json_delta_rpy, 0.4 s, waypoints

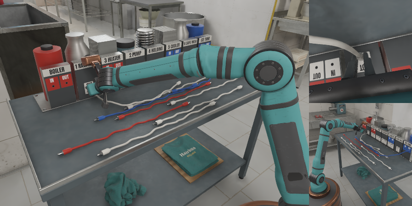R 690 691 60, 74 31 -60, -39 92 0, 16. Camera -296 643 568, 84 -21 -51, -23 -97 2

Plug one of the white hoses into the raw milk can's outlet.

{"arm": {"position": {"x": 2.1, "y": 0.5, "z": -0.4}, "rotation": {"roll": 0.0, "pitch": -0.1, "yaw": -0.1}, "grip": 0.00}}
